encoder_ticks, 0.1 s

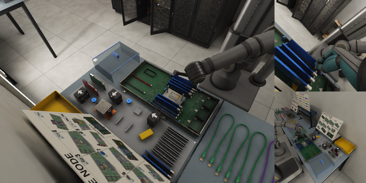R joints -59 26 -87 110 5 101 144, 292 -104 57, 0 0 -100, -100 0 0, 0, tips 12 35 104, 18 42 105, 3 41 104. Torso joints 367. Base. Camera 824 6 684, -42 -40 -81, -63 77 -5
1382,2340,1060,3300,2110,3196,3686,0,12,35,104,18,42,105,3,41,104,367,0,0,2048

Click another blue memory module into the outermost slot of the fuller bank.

1366,2335,1044,3295,2104,3205,3691,0,13,40,103,18,40,104,3,42,104,367,0,0,2048
